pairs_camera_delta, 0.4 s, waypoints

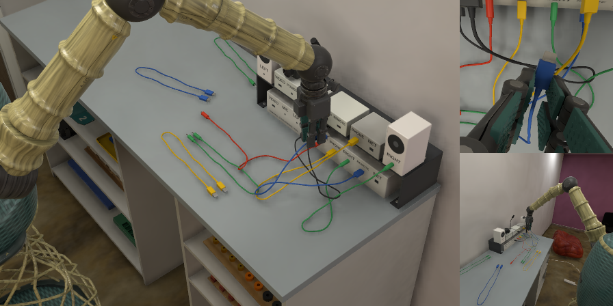R 215 -43 1746, 8 72 68, 40 61 -69, 15. Base. Camera 2202, -4 -73 -68

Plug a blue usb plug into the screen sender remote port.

position x=+35 y=-8 z=+42 rotation rx=-0.1 ry=-9.3 rz=-9.8 grip=-15 | base forward=+0 left=+0 turn_left=+0.0
